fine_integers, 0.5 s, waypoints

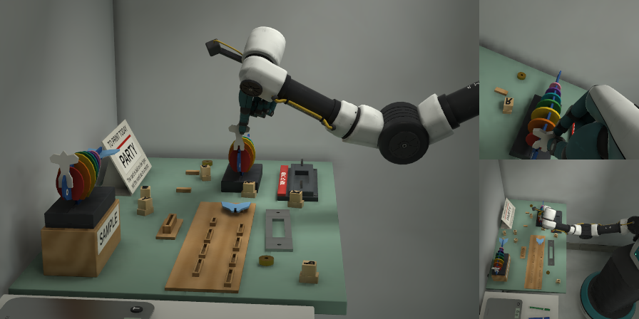R 531 -568 950, 19 -17 -97, -48 -87 6, 0, tips 15 40 124, 16 55 125, 7 45 64, -10 42 57, -22 42 52. Base. Camera 1030 1003 1326, -29 -92 -26, -95 30 0
53086,-56791,94969,29099,-7380,3395,0,1511,4029,12385,1621,5478,12528,657,4516,6366,-993,4233,5654,-2176,4170,5174,0,0,0

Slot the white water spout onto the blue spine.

53137,-56775,92551,29099,-7369,3387,0,1625,4752,12147,1744,4702,12263,651,4463,6377,-1022,4173,5668,-2141,4175,5185,4,-10,1
